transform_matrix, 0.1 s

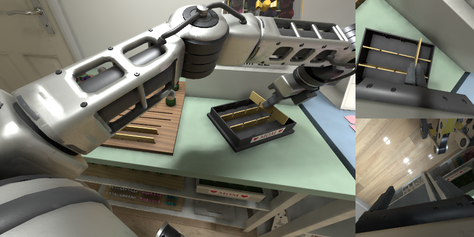R 221 -360 93, 0 0 -100, 0 100 0, 110. L 569 -3 76, 26 33 -91, 79 -62 0, 2. Base. Head 32 42. Camera 111 44 346, 62 39 -68, 53 -85 0
right matrix: -1.000 0.000 -0.001 0.221 0.000 1.000 0.000 -0.360 0.001 0.000 -1.000 0.093; gripper: 0.110
left matrix: 0.560 0.786 0.264 0.569 0.712 -0.619 0.332 -0.003 0.424 0.002 -0.906 0.076; gripper: 0.002
base: 0.000 0.000 0.000
head: 0.561 0.741

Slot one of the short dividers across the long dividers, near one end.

left matrix: 0.559 0.786 0.264 0.569 0.713 -0.618 0.331 -0.003 0.424 0.003 -0.906 0.070; gripper: 0.000
